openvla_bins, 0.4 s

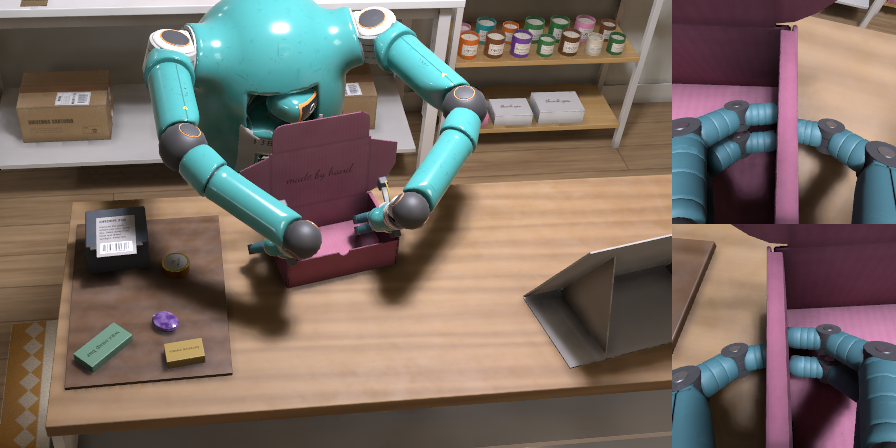R -130 42 1966, -29 6 96, 94 -19 30, 5, tips 0 -12 128, 12 9 132, -12 10 128. L 84 -4 2035, -25 9 96, 95 -19 27, 5, tips 0 11 128, 12 -10 131, -12 -11 129. Base. Camera 1373, 5 -74 -67

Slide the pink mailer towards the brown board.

128 128 128 128 128 128 0 128 128 128 128 128 128 128 128 128 128 128 128 128 128 128 0 128 128 128 128 128 128 128 128 128 129 126 128
